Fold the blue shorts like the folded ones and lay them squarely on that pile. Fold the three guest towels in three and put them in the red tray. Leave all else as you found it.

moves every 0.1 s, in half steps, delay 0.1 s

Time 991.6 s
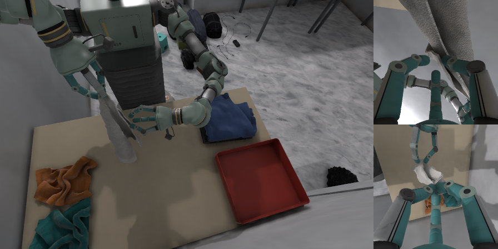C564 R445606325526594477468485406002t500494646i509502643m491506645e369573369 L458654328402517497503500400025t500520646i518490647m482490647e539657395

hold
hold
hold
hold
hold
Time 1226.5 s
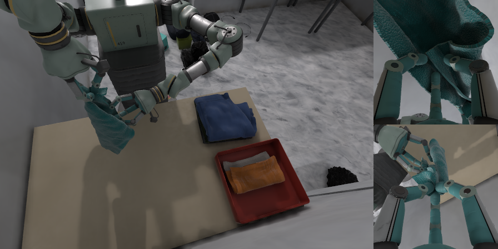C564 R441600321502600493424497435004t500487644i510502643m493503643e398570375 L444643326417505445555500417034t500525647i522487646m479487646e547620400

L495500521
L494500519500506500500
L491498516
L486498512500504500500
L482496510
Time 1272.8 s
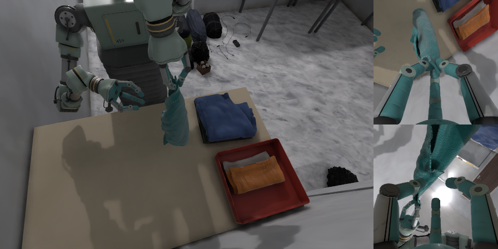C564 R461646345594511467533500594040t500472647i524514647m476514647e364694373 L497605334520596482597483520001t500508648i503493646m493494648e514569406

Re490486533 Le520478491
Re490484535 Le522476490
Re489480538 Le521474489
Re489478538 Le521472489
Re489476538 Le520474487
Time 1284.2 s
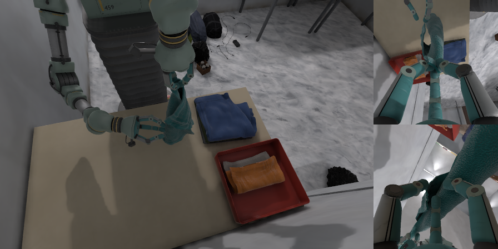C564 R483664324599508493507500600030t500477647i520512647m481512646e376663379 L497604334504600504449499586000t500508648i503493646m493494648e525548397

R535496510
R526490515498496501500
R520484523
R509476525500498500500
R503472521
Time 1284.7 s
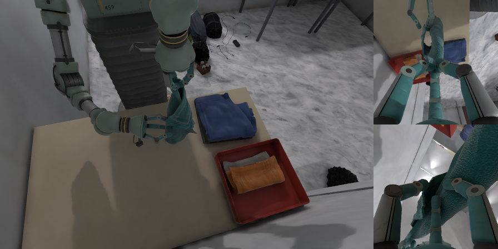C564 R490663326600508497503500600030t500477647i520512647m481512646e381662378 L497604334504600504449499586000t500508648i503493646m493494648e525548397

R500470513
R499472507
R500478504
R499484503
hold
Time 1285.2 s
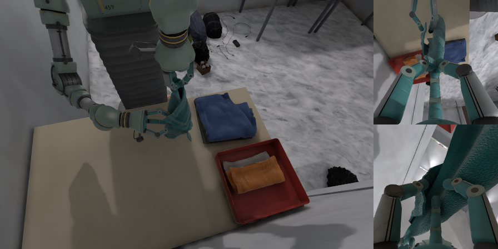C564 R491658328600508497503500600030t500477647i520512647m481512646e379661377 L497604334504600504449499586000t500508648i503493646m493494648e525548397

hold
hold
hold
hold
hold
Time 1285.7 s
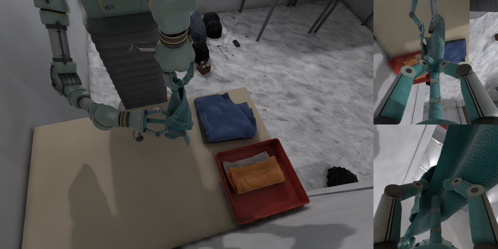C564 R491657328600508497503500600030t500477647i520512647m481512646e379661376 L497604334504600504449499586000t500508648i503493646m493494648e525548397

hold
hold
hold
hold
hold
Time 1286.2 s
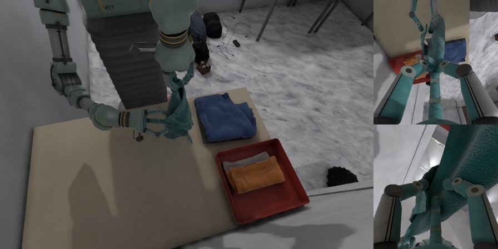C564 R491657328600508497503500600030t500477647i520512647m481512646e379661376 L497604334504600504449499586000t500508648i503493646m493494648e525548397

hold
hold
hold
hold
hold
hold
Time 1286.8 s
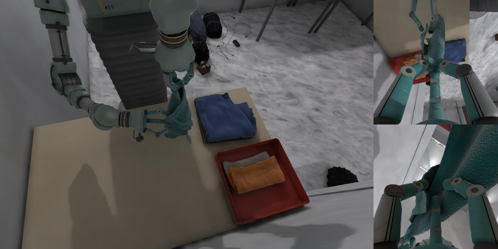C564 R491657328600508497503500600030t500477647i520512647m481512646e379661376 L497604334504600504449499586000t500508648i503493646m493494648e525548397

hold
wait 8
R499492503
R499488503
R499478503
R500472504499500503500
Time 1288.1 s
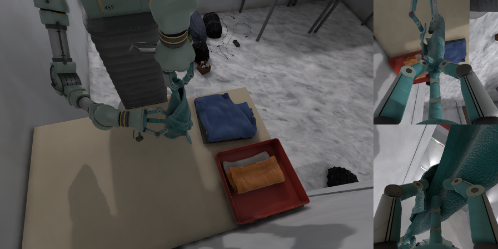C564 R491656328600508497503500600030t500477647i520512647m481512646e379661376 L497604334504600504449499586000t500508648i503493646m493494648e525548397

R499466503
R499466503
R498466501500502500500
R498468501
R497472499
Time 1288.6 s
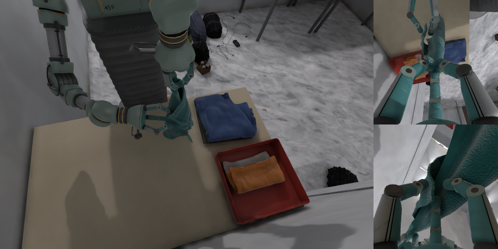C564 R491650328600509497503500600030t500477647i520512647m481512646e378658374 L497604334504600504449499586000t500508648i503493646m493494648e525548397

R499480498500502500500
hold
hold
hold
hold
hold
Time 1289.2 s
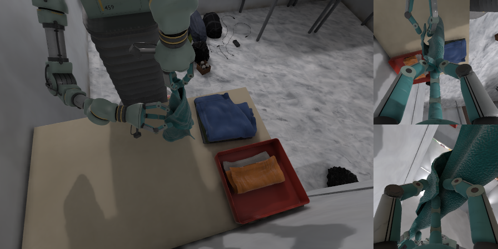C564 R491647327599509496504500600030t500477647i520512647m481512646e377657372 L497604334504600504449499586000t500508648i503493646m493494648e525548397

hold
hold
hold
hold
hold
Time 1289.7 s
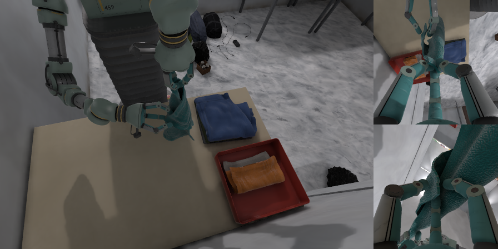C564 R491647328599509496504500600030t500477647i520512647m481512646e377657372 L497604334504600504449499586000t500508648i503493646m493494648e525548397

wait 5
Rt500505500i495497500m504497500
hold
Rt500505500
Rt500505500i495497500m504497500
Rt500505500i495497500m504498500
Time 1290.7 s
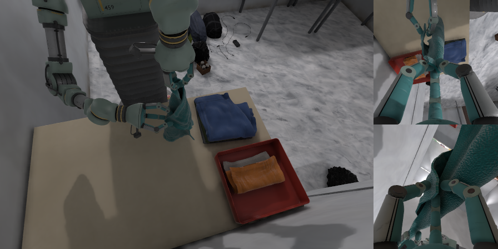C564 R491647328599509496504500600020t500482647i516509647m484509647e377657372 L497604334504600504449499586000t500508648i503493646m493494648e525548397

Rt500505500i495497500m504498500
Rt500505500i495497500m505498500
Rt500505500i495497500m504498500
Rt500505500i495497500m504497500
Rt500506499i494497499m505497499
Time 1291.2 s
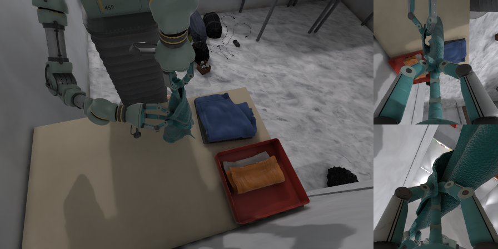C564 R491647328599509496504500600008t500489647i510506648m489507647e377657372 L497604334504600504449499586000t500508648i503493646m493494648e525548397

Rt500507499i493496499m505496499
Rt500503498i497497498m506496499
Ri497497498m506496499
Rt500503498m506496499
Rm507495498
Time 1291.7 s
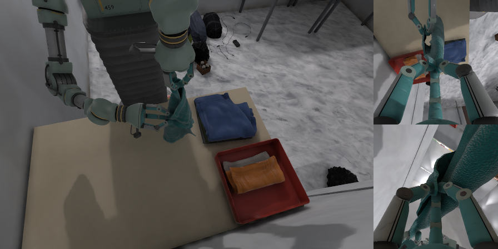C564 R491647328599509496504500600004t500488648i508505648m493505648e377657372 L497604334504600504449499586000t500508648i503493646m493494648e525548397

Rt500506497i494495496m506496496
Rt500517491i481488487m519488486
Rt500526484i471482476m529482474
Rt500529480i467480470m533480468
Rt500529481m532480469
Ri469480471
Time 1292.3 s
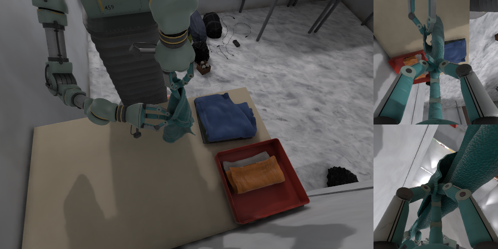C564 R491647328599509496504500600000t500490647i505505647m495504647e377657372 L497604334504600504449499586000t500508648i503493646m493494648e525548397

hold
hold
R499496503
hold
hold
hold
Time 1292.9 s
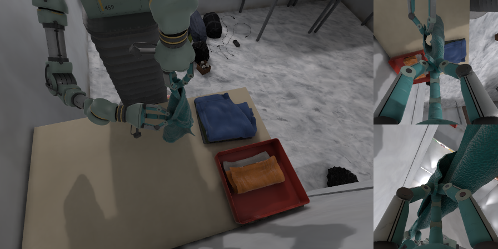C564 R491647328599509496504500600000t500490647i505505647m495504647e377657372 L497604334504600504449499586000t500508648i503493646m493494648e525548397

hold
hold
R501496502
hold
hold
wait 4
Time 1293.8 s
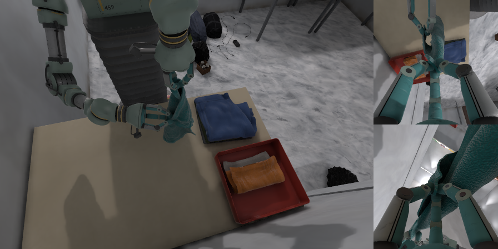C564 R491647327599509496504500600000t500490647i505505647m495504647e378657372 L497604334504600504449499586000t500508648i503493646m493494648e525548397

hold
hold
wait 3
R496496502 L499498503500504500500
R496496502498500501500 L499498503498508501500
R493494499495502503500 L498498501498514501500
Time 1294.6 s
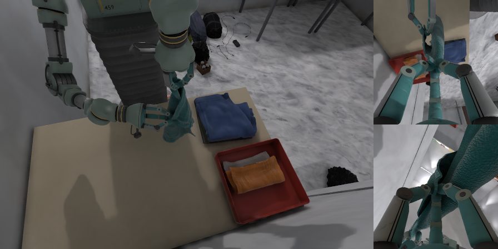C564 R491647327599509496504500600000t500490647i505505647m495504647e378657372 L497604334504600504450499586000t500508648i503493646m493494648e525548397

R490492499494504506500 L498496501499522503500
R486490496492504507500 L499498498501530502500
R484490495491506509500 L499498498499538503500
R483490493490506510500 L499498498498542501500
R482490492490506510500 L501496497496544502500
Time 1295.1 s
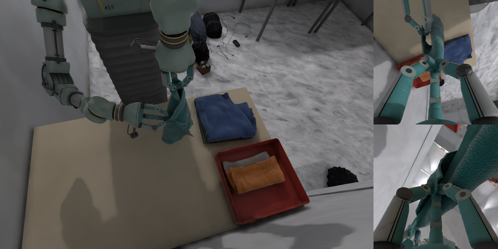C564 R489646326599513493506505600000t500490647i505505647m495504647e375655371 L497604333503600503466498594001t500508648i503493646m493494648e526550396

R483488493490506510500 L499498498499546503500
R482488492490506510500 L500498496499546503500
R485488492490506510500 L500498496499546503500
R485488492490506510500 L500498496499544503500
R485488492490506510500 L500498496499544503500
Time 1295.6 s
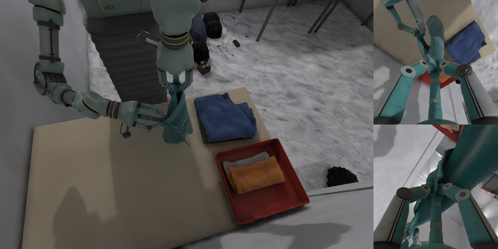C564 R485644324597520487511513599000t500490647i505505647m495504647e370651368 L497604332501600501501499600001t500508648i503493646m493494648e527554394

R485486492490506510500 L500498496496544502500
R485488492490506510500 L500498496496542500500
R485488492491506509500 L501496497496540497500i472522472
R485488492491504509500 L500498496495536496500
R486486492493504508500 L500498496495536496500
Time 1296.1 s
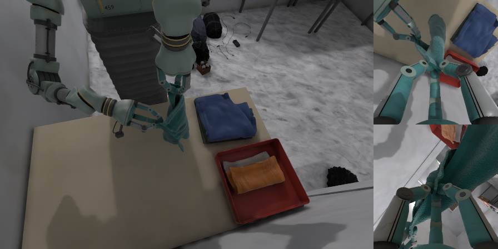C564 R481642321594527481514522597000t500490647i505505647m495504647e367648366 L497604330501600499534501594001t500508648i503493646m493494648e528558393

R485486490491504509500 L499498494495534496500
R485488490491506509500 L502496495495536496500
R485488490490506507500 L502498495494536497500
R486486492492504507500 L502498495494536497500
R487486493492504507500 L502498495494534497500
